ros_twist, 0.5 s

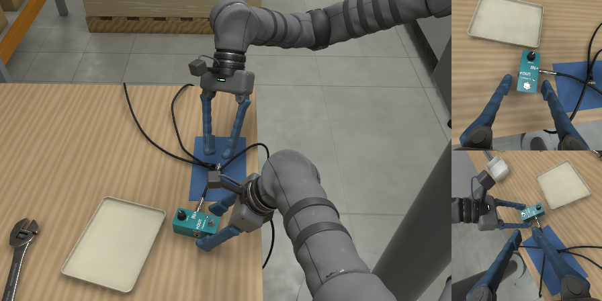R 546 26 143, 8 63 -78, 91 -37 -21, 25. L 554 135 28, 55 -12 -83, -21 -98 0, 70. Camera 499 577 758, 4 -67 -74, -100 -6 0

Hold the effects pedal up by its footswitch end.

right_twist: {linear: {x: 0.000, y: 0.000, z: 0.000}, angular: {x: 0.00, y: 0.00, z: 0.00}}
right_gripper: {position: 0.025}
left_twist: {linear: {x: 0.000, y: -0.001, z: 0.001}, angular: {x: 0.00, y: 0.00, z: 0.00}}
left_gripper: {position: 0.029}
